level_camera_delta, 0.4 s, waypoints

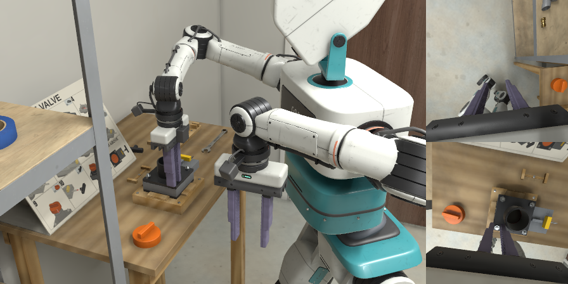R -120 719 1171, 0 100 0, 38 0 92, 19. L 59 635 816, 0 100 0, -93 0 37, 50. Base. Camera 804, -1 46 89, 100 2 0

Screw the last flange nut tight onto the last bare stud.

R500500500500393500500 B500500500
